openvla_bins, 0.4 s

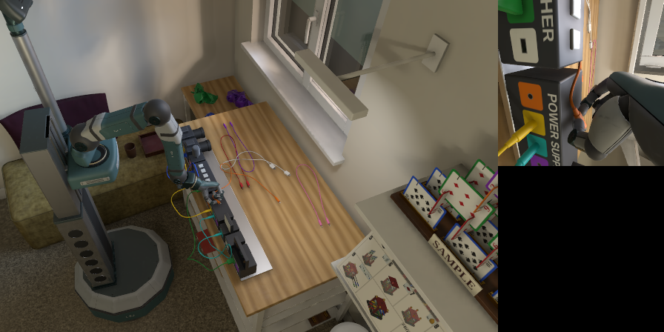R -139 169 1803, 44 88 19, 76 -47 45, 1, tips 17 35 107, 20 56 108, 6 45 63. Base. Camera 2351, 4 -66 -75

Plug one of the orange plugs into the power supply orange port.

111 117 108 95 99 119 0 127 122 132 127 133 131 128 128 128 128 128 128
